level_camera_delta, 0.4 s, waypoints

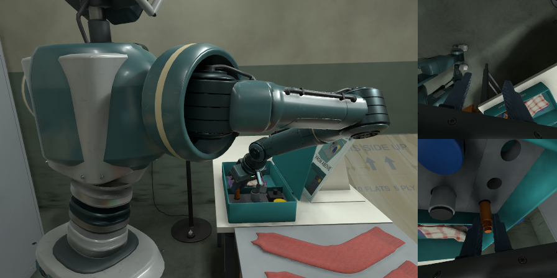R 85 423 843, -30 82 49, -86 -1 -51, 16. L -233 184 940, 0 100 0, 72 0 69, 50. Base. Camera 1309, -1 28 96, 100 3 0

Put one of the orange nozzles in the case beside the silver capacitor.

R500509501500500500494 B500500500
